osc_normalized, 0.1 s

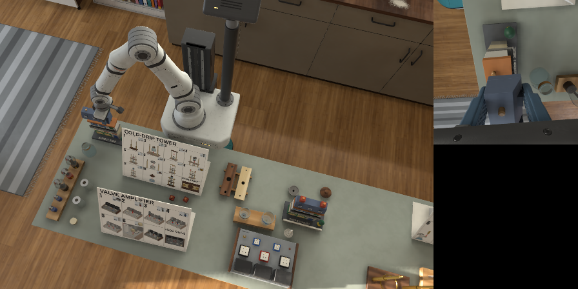R 183 -377 996, 1 -14 -99, 100 1 1, 44. Base. Camera 824 285 2474, -39 -7 -92, -24 97 3

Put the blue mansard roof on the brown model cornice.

[-0.022, 0.009, -0.055, 0.000, 0.000, 0.000, 0.38, 0.000, 0.000, 0.000]
